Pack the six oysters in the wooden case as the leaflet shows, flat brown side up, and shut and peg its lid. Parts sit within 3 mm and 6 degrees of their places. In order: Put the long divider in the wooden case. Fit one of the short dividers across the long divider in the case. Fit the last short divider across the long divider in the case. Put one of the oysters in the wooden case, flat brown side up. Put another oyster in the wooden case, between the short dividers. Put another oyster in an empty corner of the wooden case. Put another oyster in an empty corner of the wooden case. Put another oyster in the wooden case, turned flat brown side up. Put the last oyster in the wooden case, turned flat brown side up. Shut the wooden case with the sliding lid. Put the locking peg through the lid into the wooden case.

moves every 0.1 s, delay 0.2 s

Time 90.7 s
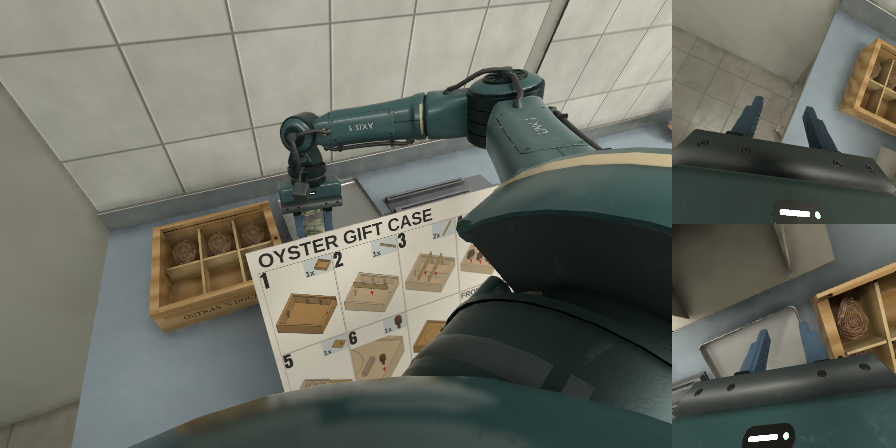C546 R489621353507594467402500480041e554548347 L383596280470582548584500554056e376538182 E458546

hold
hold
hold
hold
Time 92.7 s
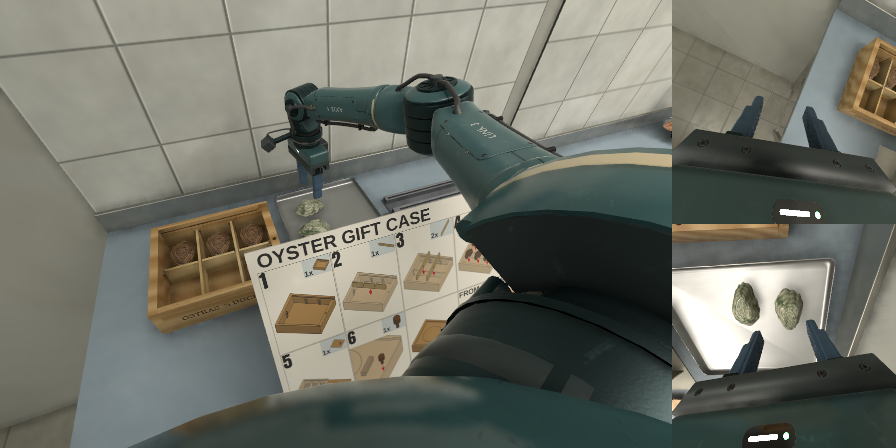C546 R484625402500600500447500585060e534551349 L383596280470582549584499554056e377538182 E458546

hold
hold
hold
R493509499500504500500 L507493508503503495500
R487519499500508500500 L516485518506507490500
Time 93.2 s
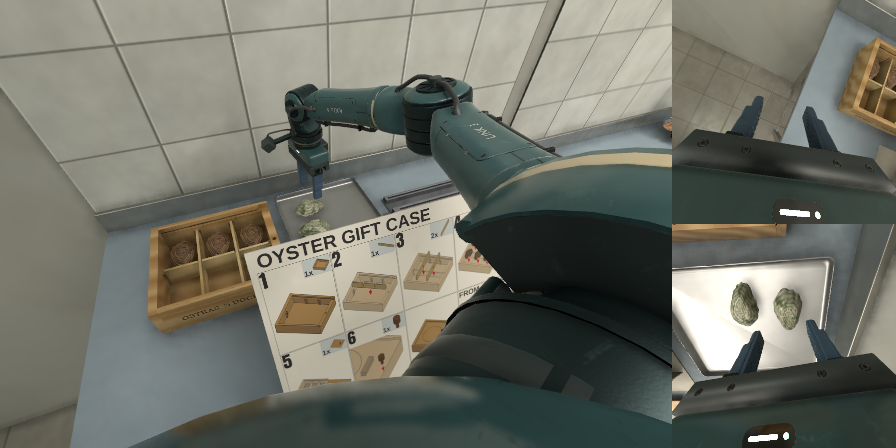C546 R484625402500600500447500585060e534551349 L383596280470582549584499554056e377538182 E458546

R485529499501510499500 L526476529509512483500
R487533500501509499500 L533470538512516478500
R493531500500505500500 L537467541514517476500
R498526500 L538469541514517475500
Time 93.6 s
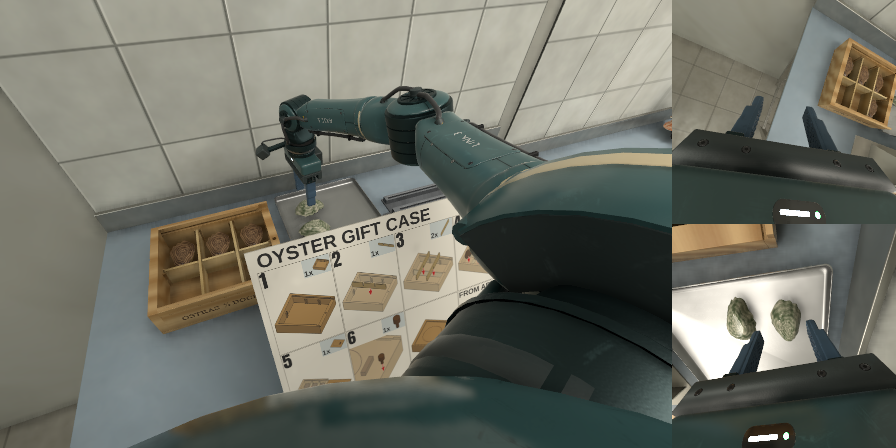C546 R479634401501600500457500590060e524557346 L391589289492580559588479542056e377538185 E458546

R500518500 L539471540514517475500
R499510500501500500460 L538473540515517475500
R499503501501500500460 L537476539515517475500
R500501500500500500460 L537478539514518474500
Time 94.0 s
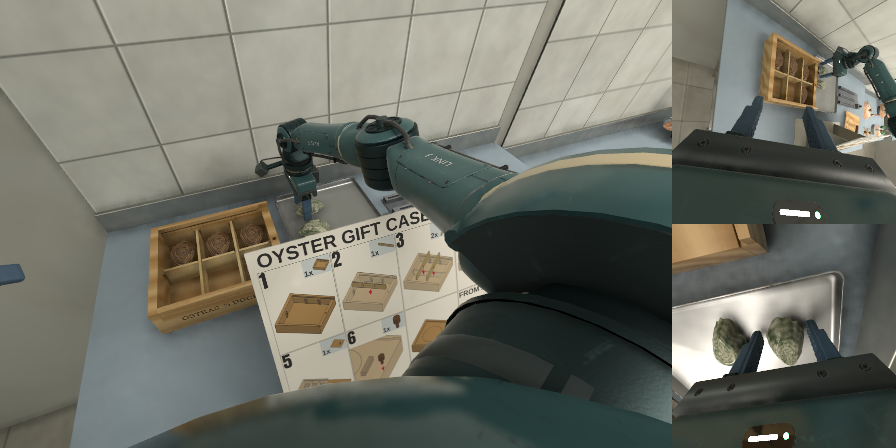C546 R478644401500600500459500591060e518562343 L407576306534563570581442512056e376543195 E458546

R501493501500500500460 L536481538514518475500
R500482500500500500490 L536483536514517475500
R499466499500500500490 L537486535514517475500
R498456494498501501490 L534488533514516476500
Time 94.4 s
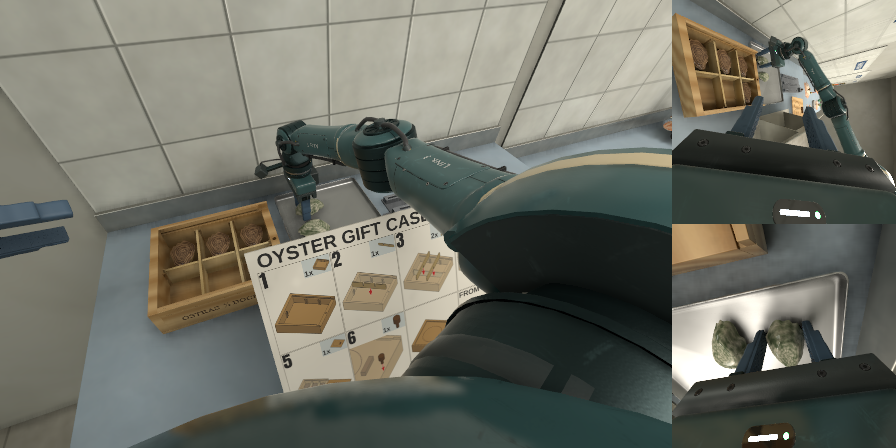C546 R478642401500600500459500591050e521560345 L423566322570528566553417480056e381560213 E458546

R492448483490508508500 L528492528512513480500
R486445469481514515500e529477509 L520495521509510485500
R481443461476518519500 L513497513506506491500
R479443459475519520500 L507498507503503495500
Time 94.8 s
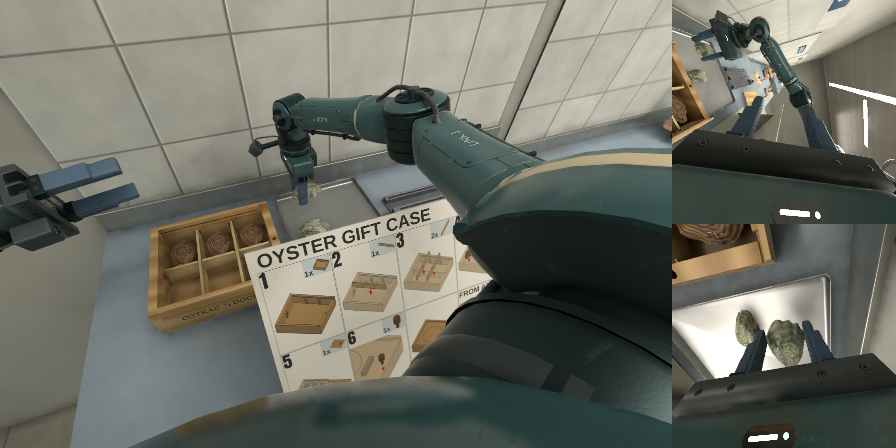C546 R475623396493599492466505594050e533550349 L435562334586492550518412457056e395573233 E458546

R478443458474519521500 L503499503501502498500
R478444458473519521500
R479447460474519520500 L500500500500500500500
R479448461474519520500
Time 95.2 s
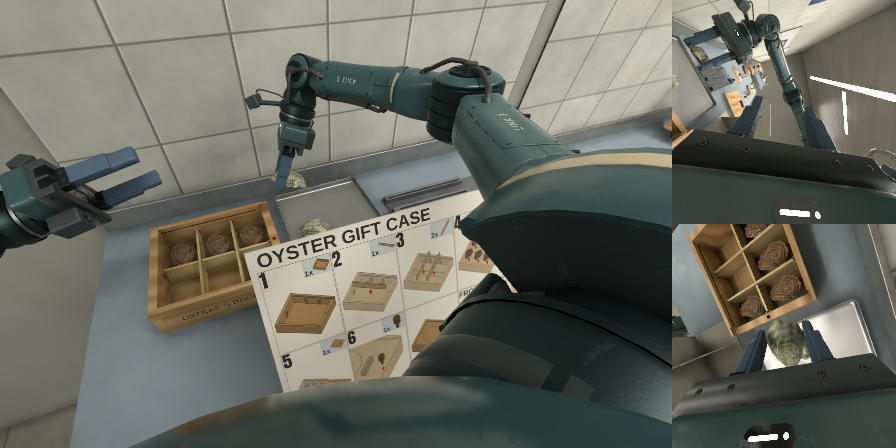C546 R468602382464588468484528595050e544547349 L438561337588484545509413452056e398574238 E458546

R479449462474519521500
R479451463474519521500
R480452464474519521500e533503489
R481455466475519520500
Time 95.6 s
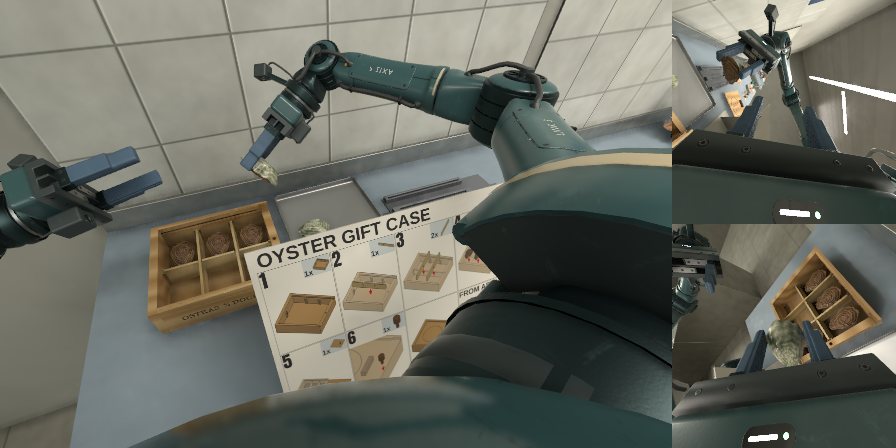C546 R458578363428553455497562579050e562549346 L438561337588484545509413452056e398574238 E458546

R484463472478517517500
R487472478482513514500
R492482486488508510500
R496490493494505506500
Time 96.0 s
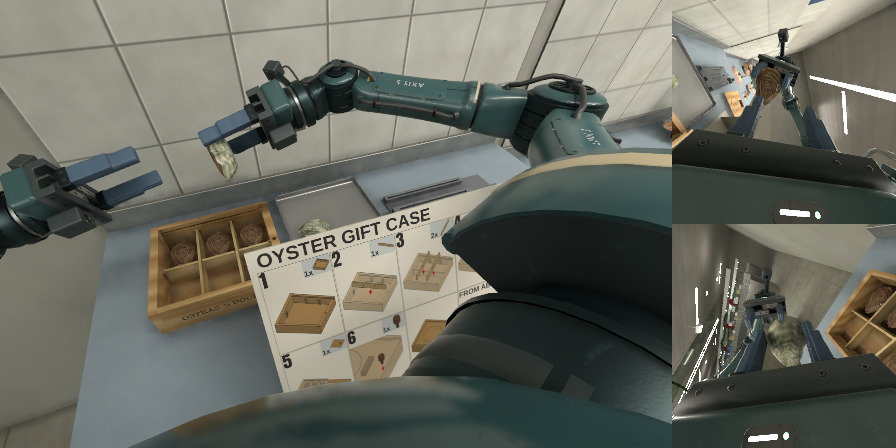C546 R451561350408517464494583555050e572550342 L438561337588484545509413452056e398574238 E458546

R498495497497503503500
R499498498
hold
hold
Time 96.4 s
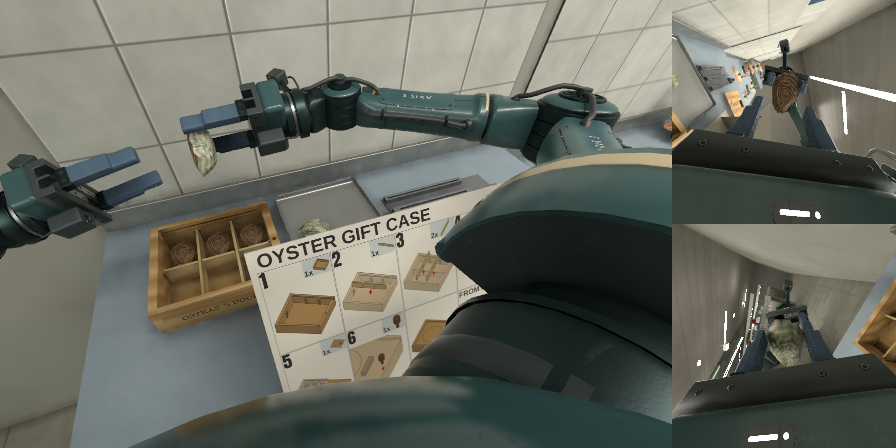C546 R449557347405507470491587548050e573552341 L438561337588484545509413452056e398574238 E458546

hold
L510501498501500500500
L522503497502500500500
L532505498503500501500
L536504500503499501500
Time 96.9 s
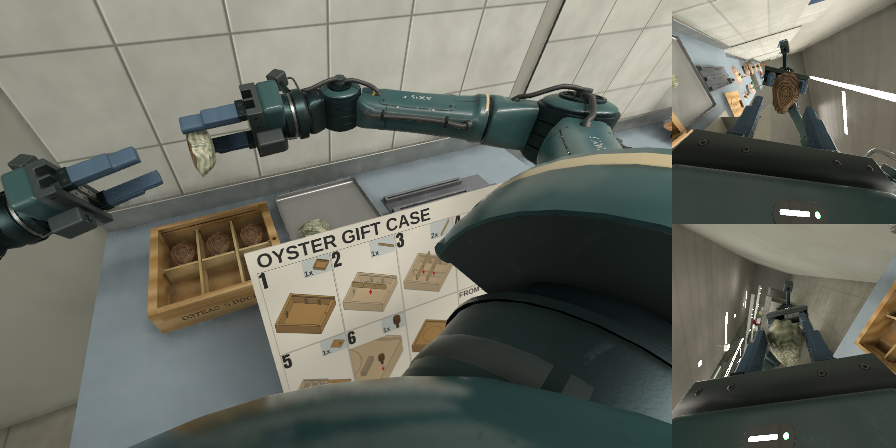C546 R449557347405507470491587548050e573552341 L441561337588484545509413451056e398576237 E458546

L533500504e506504504
L526498508
L515497508
L507499504
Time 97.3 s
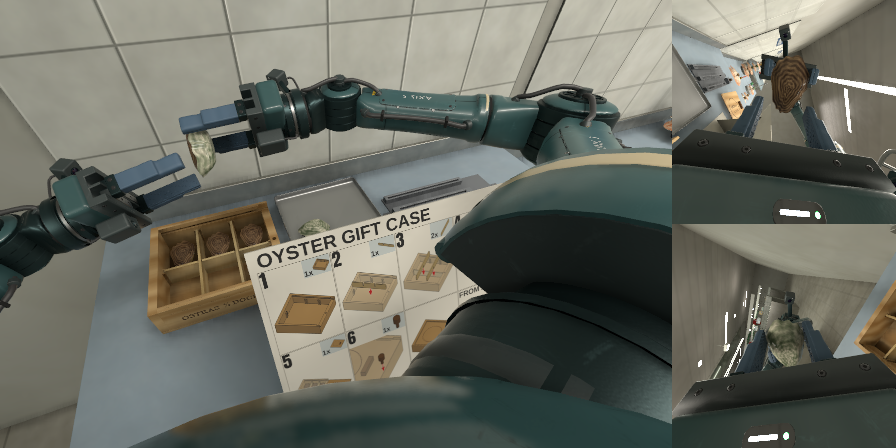C546 R449557347405507470491587548050e573552341 L454562337587483545510415449056e401578238 E458546

hold
hold
L500500500500500500460
L500500501500500500460
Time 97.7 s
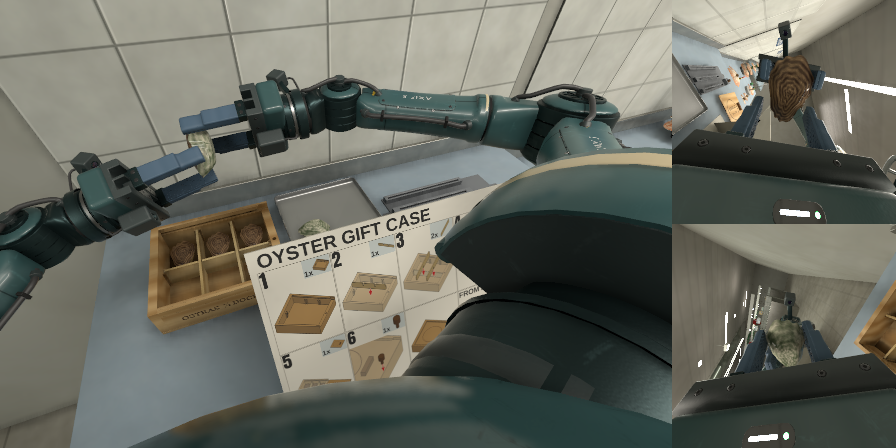C546 R449557347405507470491587548050e573552341 L457562339587483545510415449056e402578239 E458546

L500500500500500500460
L500500500500500500460
L500500500500500500461
hold
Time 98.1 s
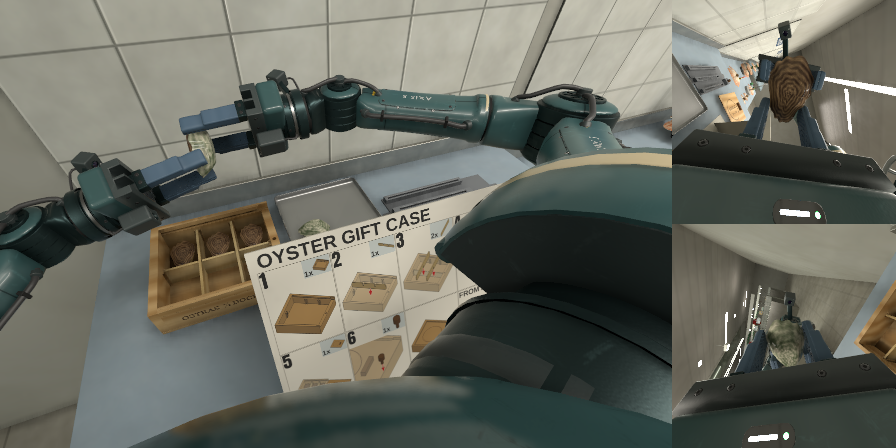C546 R449557347405507469491587548050e573552341 L457562339587483546510415449038e402578240 E458546

hold
R500499500
hold
hold
R500500500500500500518
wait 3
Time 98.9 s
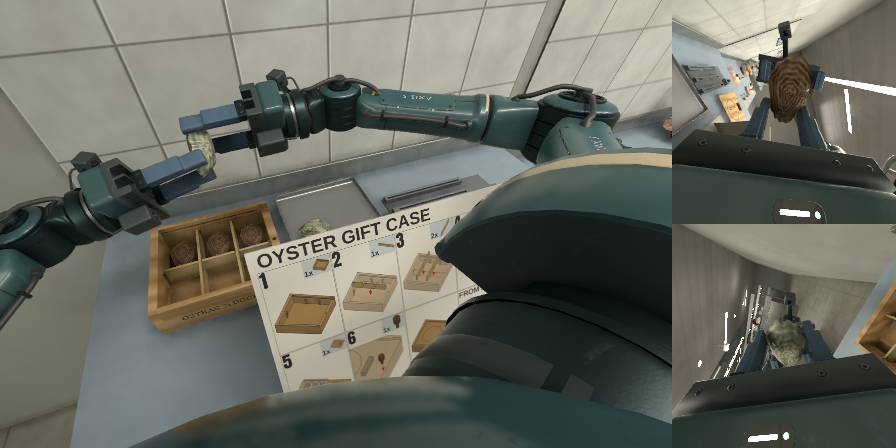C546 R449557347405507469491587548059e573552341 L457562339587483545510415449038e402578240 E458546

hold
hold
R507499502
R519498506
R533496511501500499500
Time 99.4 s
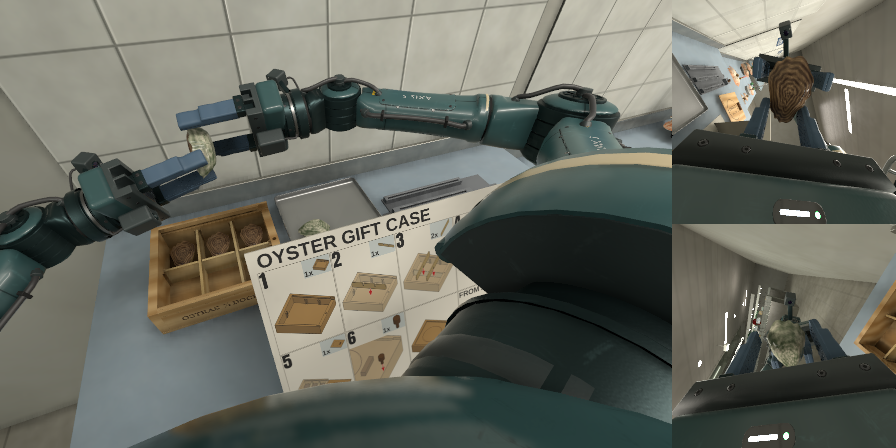C546 R449557347405507469491587548068e574551340 L457562339587483545510415449038e402578240 E458546

R543494515502501497500 L499500499
R537492513506503491500 L494501497
R520490509512506483500 L487503493
R506490506517508478500 L482506491498499503500
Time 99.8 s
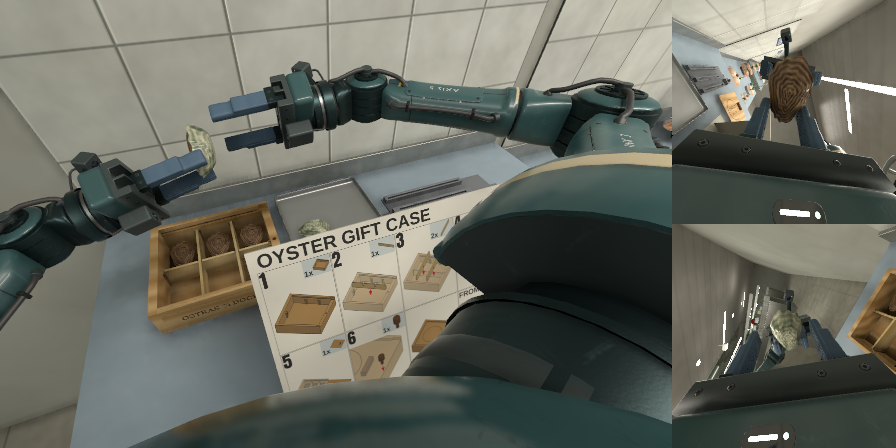C546 R464555352405511471495586550068e585545334 L457562339587483545510415449038e402578239 E458546

R501493507519509476500 L483510493491496513500
R502497508519510476500 L485514497485494521500
R503502509519510475500 L485519498483492525500
R503507509520511473500e478490515 L484524498482491527500e484473494
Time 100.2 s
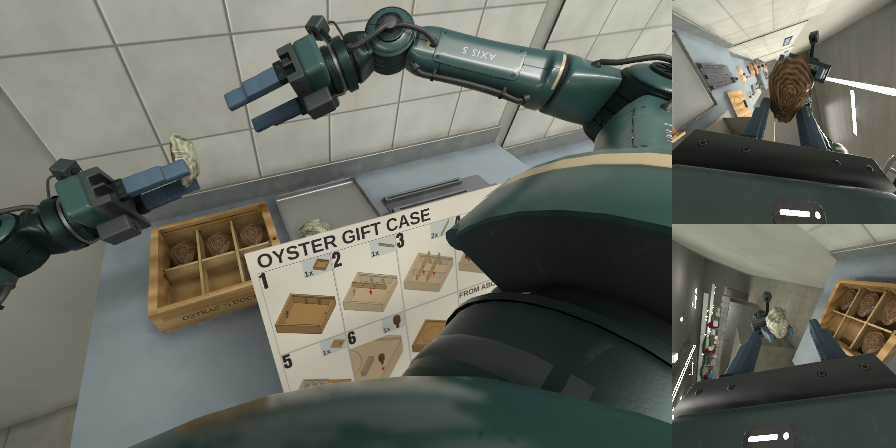C546 R467552354412545488526568568068e584540335 L451565336587498550522413457038e394571234 E458546

R503511510521511473500 L483528498481491527500e483444500
R504514510521511474500 L482532498480490527500
R505515509517510478500 L478536496480490528500
R504514507514508482500 L480540495480491528500
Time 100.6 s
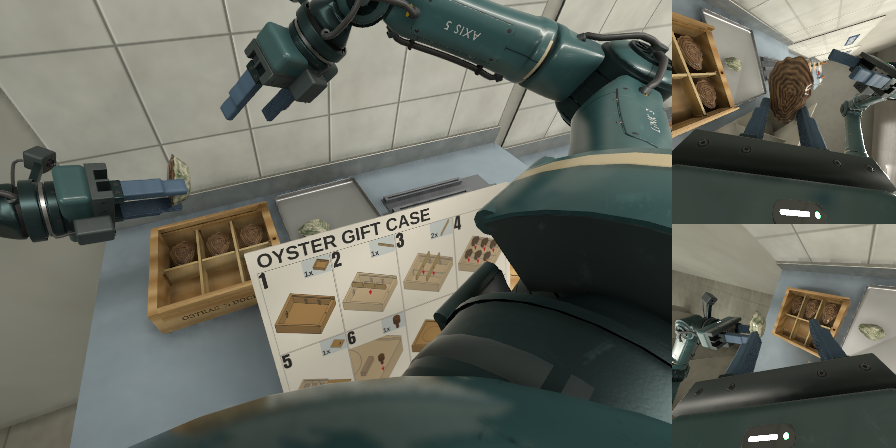C546 R468555358435574518556530577068e574537342 L445576336573543554558420484038e386549233 E458546

R503510504509505488500 L481542495481491527500
R502507502505502493500 L481545495481491527500
R501504501502501497500 L481549493481491527500
L481549493481491527500
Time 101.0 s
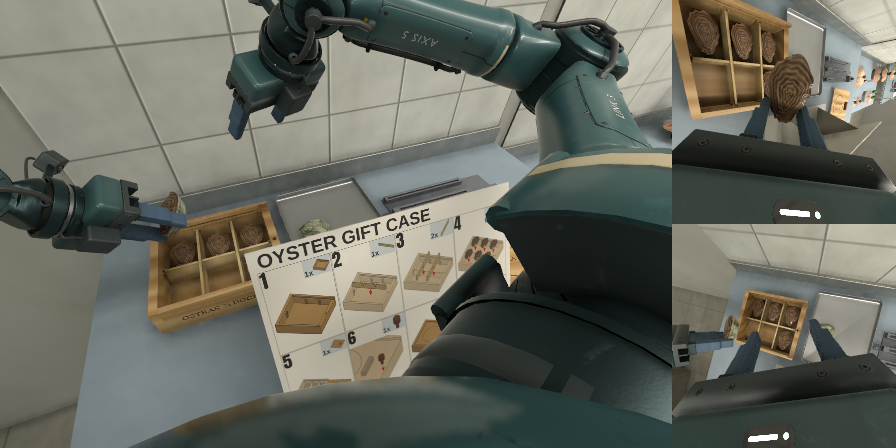C546 R470560360456582538568503573068e566535345 L436594333540581544586450513038e391531242 E458546

R500501500500500499500 L483544494484492523500
L487536496488494518500
L492524497492496512500
L495514498495498507500
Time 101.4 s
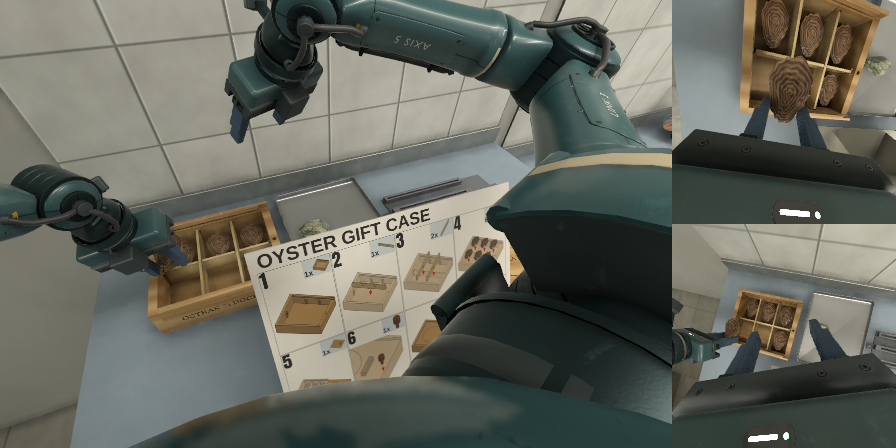C546 R470561361458582539568500573068e565535345 L428613331503597524594489532038e404528255 E458546

L498506499498499503500
L500503499
hold
hold
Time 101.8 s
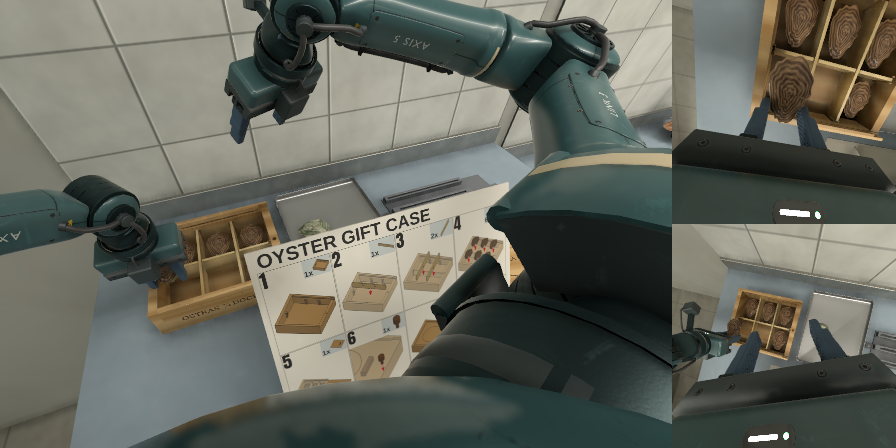C546 R470561361458582539568500573068e565535345 L426619330493598517594500535038e408530258 E458546

hold
L501508500
L501517500
L502526500
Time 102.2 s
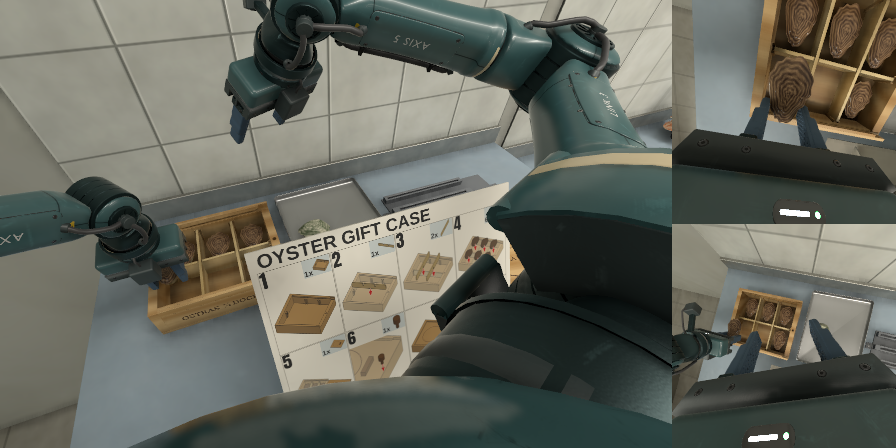C546 R470561361458582539568500573068e565535345 L427620330494598518594500535038e408531258 E458546

L502532500
L501531500500500499500
L500528499e501525501
L500520500e500520499
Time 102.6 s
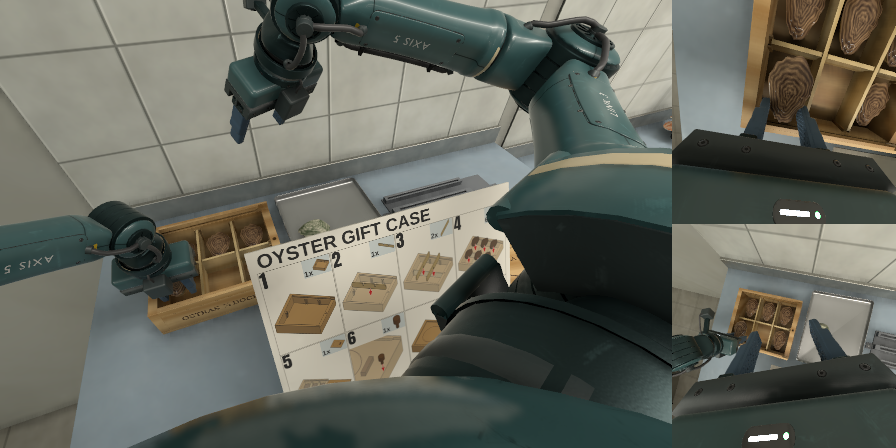C546 R470561361458582539568500573068e565535345 L427633330494598517594499535038e409539260 E458546

L500513500
L500506500
L500504500
hold
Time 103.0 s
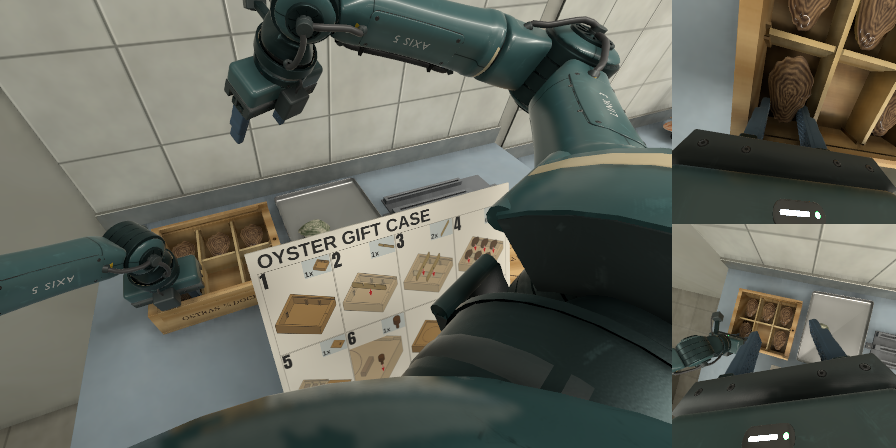C546 R470561361458582539568500573068e565535345 L427639330495598517594499535038e410545260 E458546

hold
hold
R502507504499496496500 L499502500
R503516508497491490500 L498505500
R505529513494485483500 L499506500
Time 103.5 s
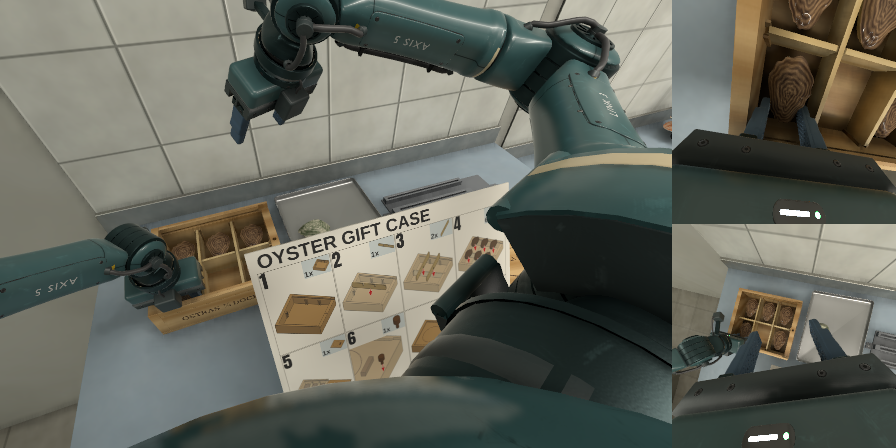C546 R470561361458582539568500573068e565536345 L427639330495598517594499535038e410546260 E458546

R507540517493481479500 L500505501
R510548520492479477500
R510553520492479476503 L500503500500500500510
R510558521492479476500e470509507 L500503499500500500504
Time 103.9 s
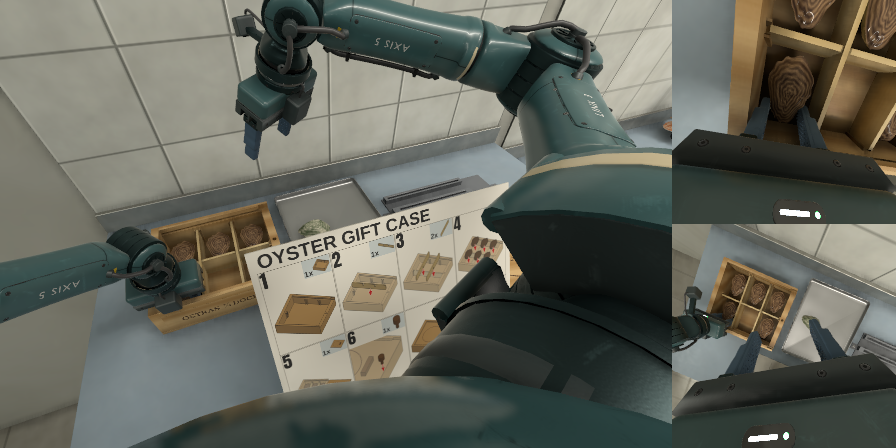C546 R472575367474594523548492587068e559538347 L427641331494598518594499535038e410547260 E458546

R510563521493478476500 L500501499
R510566522493478477500 L501487498
R510569521493479477500 L502472498
R509559517494483481500 L501461498
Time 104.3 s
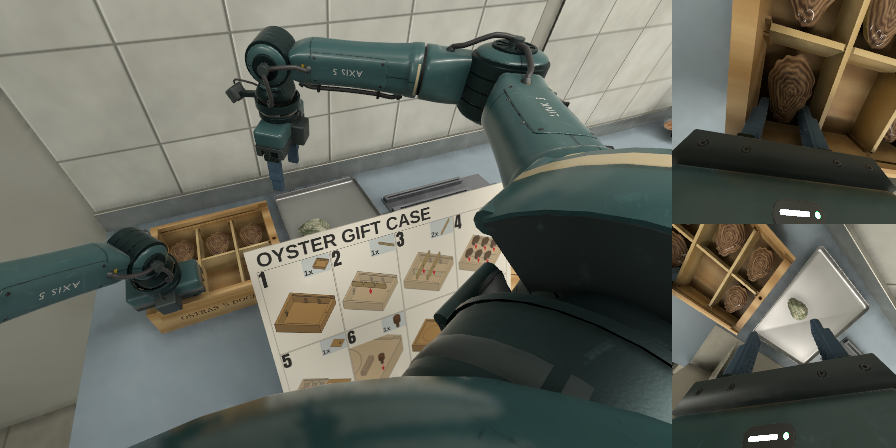C546 R477599375504600508516491598071e544543350 L427640330494598518594499535042e410545260 E458546

R507546513496487486500 L501457499
R504530509498492491500 L500465500
R502517505499495496500 L500481500
R501508503500498498500 L500492500
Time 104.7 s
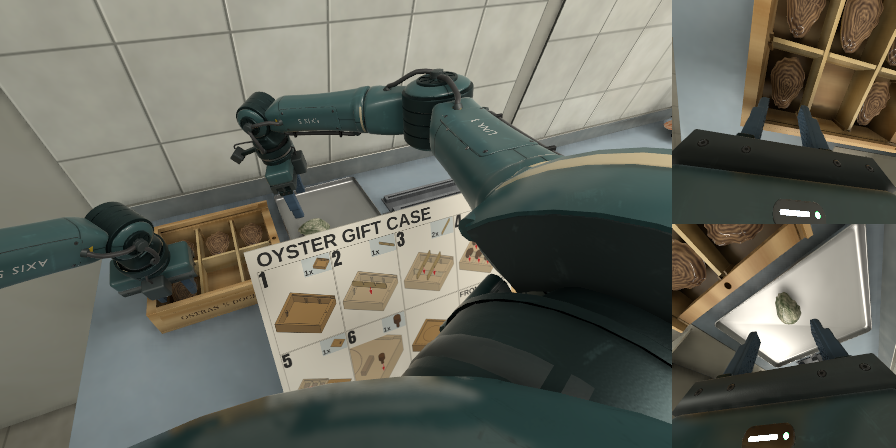C546 R480622382528596503492499600071e530551348 L427624330494598518594499535042e406534257 E458546

L500496500
R500501501
hold
hold
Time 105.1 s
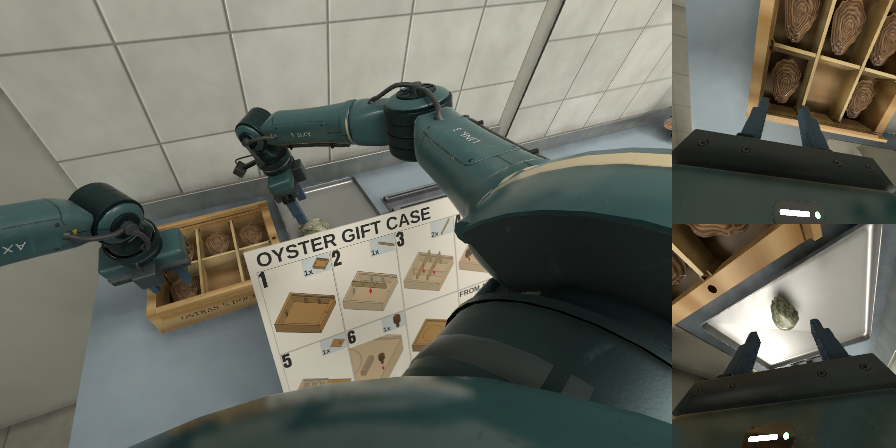C546 R480626383531595503489500599071e528552348 L427621330494598518594499535042e406533257 E458546

R499499500500499500500
hold
R500500500
R502502500 L500499500500501500500
R508508501500498500500 L502491501504506499500
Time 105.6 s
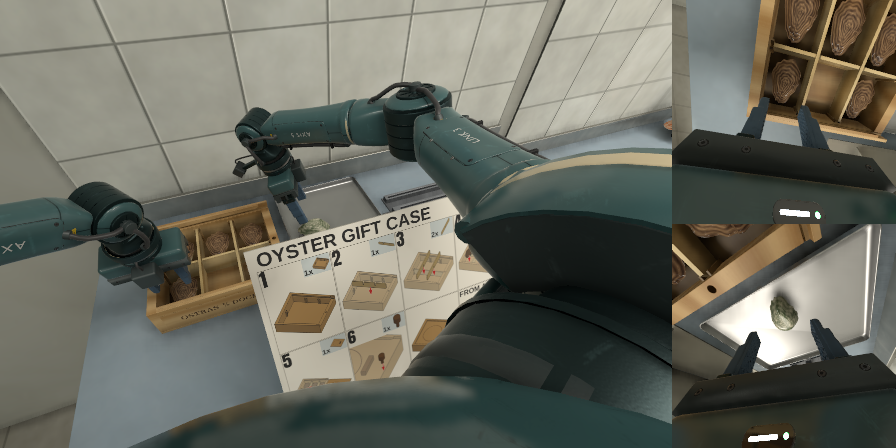C546 R480626383531595504488500599071e528552348 L427621330494598518594499535042e406533257 E458546

R515515502500497500500 L503480502510511497500
R519523502500496500500 L505467502517519495500e474479473
R517529502500496500500 L508459502522525493500
R512529502500497500500 L509457502524527493500
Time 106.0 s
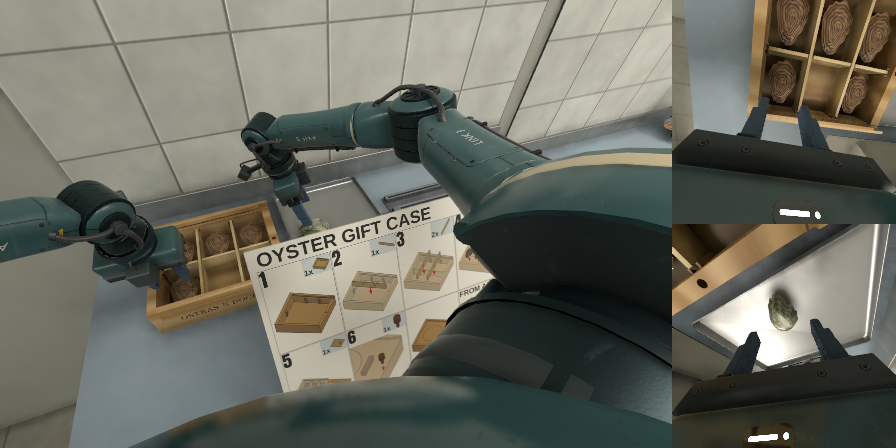C546 R484630384530595504486500599071e532554348 L428615330499596527597494524042e400528251 E458546

R505526501 L509460502524527493514
R501517500 L510462502524528493500
R500509500500500500460 L510465500524528493500
R500503500500500500460 L509467499524527493500
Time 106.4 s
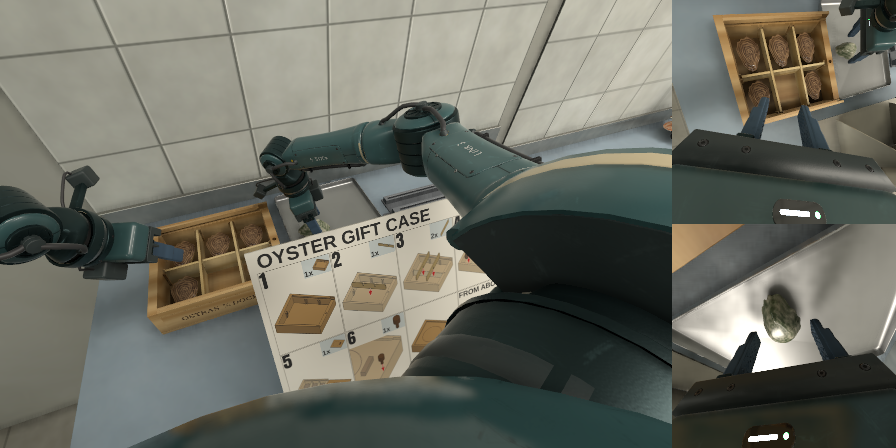C546 R489642384530595505482500598071e531560347 L432598331525580554597483481049e387530235 E458546

R500500500500500500460 L509469498524527493500
R500492500500500500460 L509473498524528493500
R500480499500500500460 L509475497525529493500
R498466497500500501460 L510478495525528493500
